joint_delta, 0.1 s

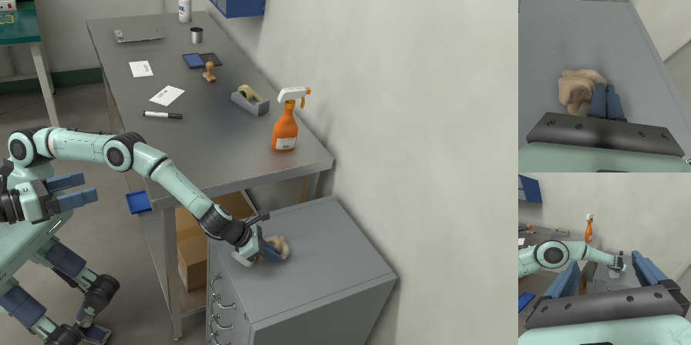R joints -20 -22 -7 136 97 38 28, 287 -35 1063, 58 81 -7, 78 -53 32, 94. L joints -8 59 -5 48 109 -34 72, 669 212 747, 68 32 -66, 43 -90 0, 6. Torso joints 181. Camera 818 -549 1714, -21 73 -65, 93 35 9

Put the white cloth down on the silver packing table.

L543451492567484555508499
